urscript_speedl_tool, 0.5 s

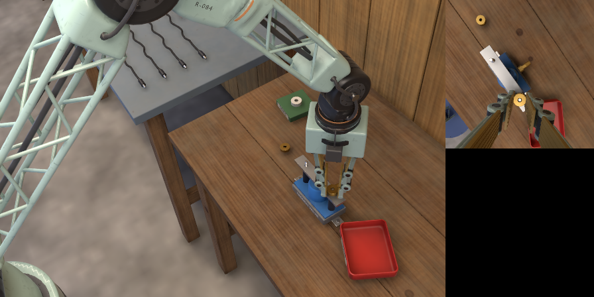R 135 1018 715, 0 100 0, 97 0 -23, 25. Camera 1140, -9 76 64, 99 12 0

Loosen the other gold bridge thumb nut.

speedl(in_tool([0.000, 0.000, 0.000, 0.01, 0.00, -1.54]), a=5)
rq_move(233)
